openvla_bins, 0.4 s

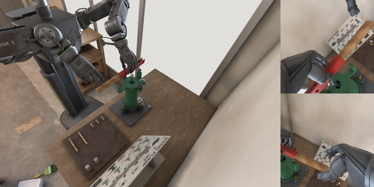R -179 -64 547, 16 41 90, 74 56 -38, 49, tips 12 8 105, 20 70 105, 5 71 105, -8 34 55, -18 33 50. L -68 -115 675, -8 63 77, -67 -61 43, 16, tips 12 -25 104, 16 -54 106, 4 -52 105, -10 -51 101, -23 -52 91. Base. Camera 839, 7 -63 -77

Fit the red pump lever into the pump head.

121 138 135 128 129 129 156 128 128 128 128 128 128 128 128 128 128 128 128 128 128 128 121 136 130 125 140 127 1 128 128 129 128 128 128 128 128 128 128 128 128 128 128 128 128 128 128
